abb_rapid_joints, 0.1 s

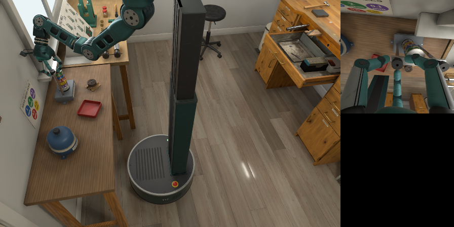R joints 27 41 74 43 -112 104, 556 -167 225, 0 0 -100, -39 -92 0, 40, tips 0 -28 152, 24 14 152, -24 14 152. Torso joints 825. Base. Camera 83 871 1048, -10 -63 -77, -99 13 2
MoveAbsJ [27.4,41.5,73.7,43.5,-111.7,103.6], vmax, fine, tool0;
g_MoveTo 39.5;
Set_thumb [0.0,-28.1,152.1];
Set_index [24.5,14.1,152.2];
Set_middle [-24.1,13.9,152.3];
Set_torso [824.6];
Set_base [0.0,0.0,0.0];

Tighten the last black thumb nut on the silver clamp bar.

MoveAbsJ [27.3,41.6,73.3,43.4,-111.4,103.6], vmax, fine, tool0;
g_MoveTo 39.7;
Set_thumb [0.0,-28.0,152.0];
Set_index [24.2,13.6,152.1];
Set_middle [-24.2,13.6,152.4];
